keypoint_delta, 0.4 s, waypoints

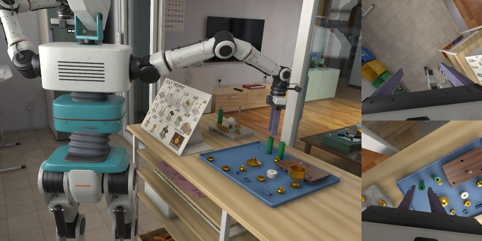R 436 450 1270, 0 100 0, -8 0 -100, 42. L -596 185 1632, 0 100 0, 100 0 4, 128. Base. Camera 567, 1 32 95, 100 -5 0

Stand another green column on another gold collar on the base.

R499560500500501500500501500
